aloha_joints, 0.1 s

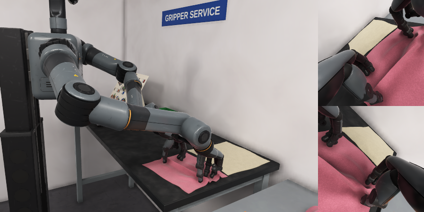R joints 17 70 -34 96 78 -38 -13, 573 -373 17, 1 2 -100, 87 50 2, 31, tips 16 10 124, 24 52 125, 6 63 124, -13 40 67. L joints 78 -7 -101 68 44 -79 119, 498 -223 16, 2 0 -100, -98 -21 -2, 54, tips 17 -3 123, 26 -74 125, 6 -73 125, -13 -41 67. Torso joints 719. Base. Camera 204 -1085 452, 24 94 -24, 97 -24 4
[1.364, -0.129, -1.756, 1.178, 0.762, -1.375, 2.075, 0.56, 0.017, -0.003, 0.123, 0.026, -0.074, 0.125, 0.006, -0.073, 0.125, -0.013, -0.041, 0.067, 0.292, 1.215, -0.594, 1.671, 1.356, -0.670, -0.225, 0.32, 0.016, 0.010, 0.124, 0.024, 0.052, 0.125, 0.006, 0.063, 0.124, -0.013, 0.040, 0.067, 0.719, 0.000, 0.000, 0.000]

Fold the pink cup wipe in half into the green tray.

[1.359, -0.136, -1.761, 1.165, 0.767, -1.366, 2.070, 0.20, 0.018, -0.033, 0.120, 0.025, -0.061, 0.122, 0.006, -0.061, 0.120, -0.013, -0.041, 0.064, 0.296, 1.205, -0.599, 1.657, 1.360, -0.668, -0.235, 0.00, 0.020, 0.047, 0.115, 0.023, 0.036, 0.117, 0.006, 0.048, 0.118, -0.013, 0.040, 0.064, 0.719, 0.000, 0.000, -0.001]
